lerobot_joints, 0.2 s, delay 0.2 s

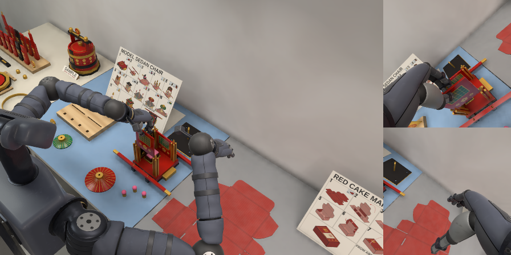R joints 74 59 -45 110 66 -95 40, 540 -300 372, 0 0 -100, 100 0 0, 96, tips 15 -12 123, 21 106 124, 4 106 125, -13 107 122, -28 104 102. L joints 85 29 -80 112 51 -87 73, 539 34 273, 4 -1 -100, -99 13 -5, 1, tips 14 -37 124, 23 -54 125, 5 -51 125, -10 -43 56, -22 -42 51. Torso joints 738. Camera -124 -688 1353, 55 41 -73, 64 -77 6
{"right_j1.pos": 74.1, "right_j2.pos": 58.9, "right_j3.pos": -45.1, "right_j4.pos": 110.5, "right_j5.pos": 65.9, "right_j6.pos": -95.2, "right_j7.pos": 40.2, "right_grip.pos": 100, "right_thumb_x.pos": 14.9, "right_thumb_y.pos": -12.0, "right_thumb_z.pos": 123.1, "right_index_x.pos": 21.1, "right_index_y.pos": 105.6, "right_index_z.pos": 124.2, "right_middle_x.pos": 3.9, "right_middle_y.pos": 106.3, "right_middle_z.pos": 125.3, "right_ring_x.pos": -12.5, "right_ring_y.pos": 106.7, "right_ring_z.pos": 121.6, "right_little_x.pos": -28.2, "right_little_y.pos": 104.4, "right_little_z.pos": 102.2, "left_j1.pos": 85.3, "left_j2.pos": 28.7, "left_j3.pos": -80.3, "left_j4.pos": 111.6, "left_j5.pos": 50.9, "left_j6.pos": -86.7, "left_j7.pos": 73.0, "left_grip.pos": 1, "left_thumb_x.pos": 14.2, "left_thumb_y.pos": -37.1, "left_thumb_z.pos": 124.1, "left_index_x.pos": 23.4, "left_index_y.pos": -54.1, "left_index_z.pos": 125.0, "left_middle_x.pos": 5.0, "left_middle_y.pos": -51.4, "left_middle_z.pos": 125.2, "left_ring_x.pos": -10.4, "left_ring_y.pos": -43.0, "left_ring_z.pos": 55.7, "left_little_x.pos": -22.2, "left_little_y.pos": -41.9, "left_little_z.pos": 51.0, "t1.pos": 738.3}

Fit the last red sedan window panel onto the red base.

{"right_j1.pos": 74.1, "right_j2.pos": 58.9, "right_j3.pos": -45.1, "right_j4.pos": 110.5, "right_j5.pos": 65.9, "right_j6.pos": -95.2, "right_j7.pos": 40.2, "right_grip.pos": 100, "right_thumb_x.pos": 14.9, "right_thumb_y.pos": -12.0, "right_thumb_z.pos": 123.1, "right_index_x.pos": 21.1, "right_index_y.pos": 105.6, "right_index_z.pos": 124.3, "right_middle_x.pos": 3.9, "right_middle_y.pos": 106.3, "right_middle_z.pos": 125.3, "right_ring_x.pos": -12.6, "right_ring_y.pos": 106.7, "right_ring_z.pos": 121.6, "right_little_x.pos": -28.2, "right_little_y.pos": 104.3, "right_little_z.pos": 102.2, "left_j1.pos": 84.6, "left_j2.pos": 28.7, "left_j3.pos": -80.7, "left_j4.pos": 111.7, "left_j5.pos": 50.0, "left_j6.pos": -86.3, "left_j7.pos": 73.4, "left_grip.pos": 0, "left_thumb_x.pos": 12.9, "left_thumb_y.pos": -48.2, "left_thumb_z.pos": 120.2, "left_index_x.pos": 22.7, "left_index_y.pos": -50.5, "left_index_z.pos": 123.7, "left_middle_x.pos": 5.0, "left_middle_y.pos": -43.9, "left_middle_z.pos": 121.3, "left_ring_x.pos": -10.5, "left_ring_y.pos": -43.2, "left_ring_z.pos": 55.3, "left_little_x.pos": -21.8, "left_little_y.pos": -42.0, "left_little_z.pos": 51.2, "t1.pos": 738.4}
